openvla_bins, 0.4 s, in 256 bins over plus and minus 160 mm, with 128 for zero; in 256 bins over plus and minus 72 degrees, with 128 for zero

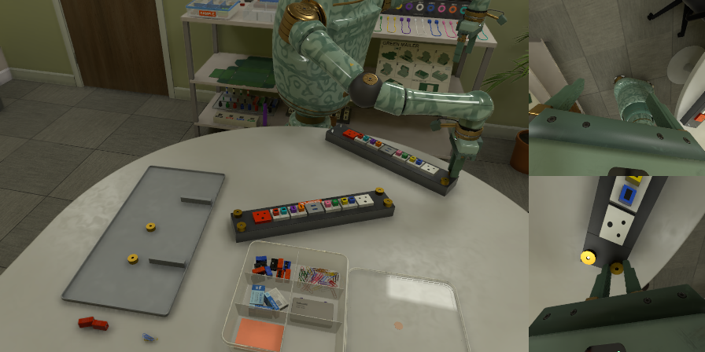R 559 -17 1201, -1 80 60, 17 -59 79, 23. L 713 -439 1463, -1 79 61, -66 45 -60, 110. Base. Camera 763, 1 -80 -61

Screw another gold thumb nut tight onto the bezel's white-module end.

128 128 128 128 124 125 34 128 128 128 128 128 128 255 128 128 128
